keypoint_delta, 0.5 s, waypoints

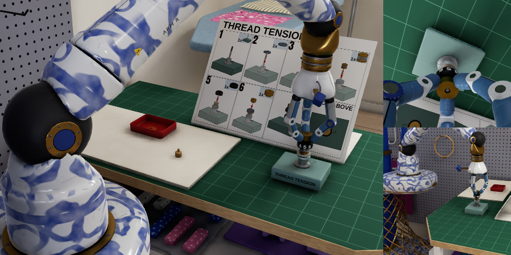R 259 443 931, 0 100 0, -80 0 59, 19, tips 0 -18 146, 15 8 146, -15 9 146. Base. Camera 551, 1 42 91, 100 -2 0

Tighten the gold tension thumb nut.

R500499500465501499535501500t500514493i482490489m517491490 B500500500
